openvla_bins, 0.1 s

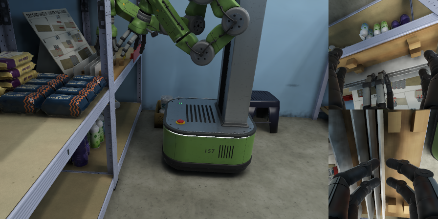R -277 -255 1272, -14 91 39, 99 15 0, 9, tips 18 -12 146, 18 12 146, -18 12 147, -18 -13 147. L -155 -264 1194, -43 78 46, -45 26 -86, 126, tips 18 74 147, 18 -74 147, -18 -74 147, -18 74 147. Base. Camera 817, 3 -92 -39

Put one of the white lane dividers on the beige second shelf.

128 128 128 128 128 128 18 128 128 128 128 128 128 128 128 128 128 128 128 128 128 128 128 128 128 255 128 128 128 128 128 128 128 128 128 128 128 128 128 128 128
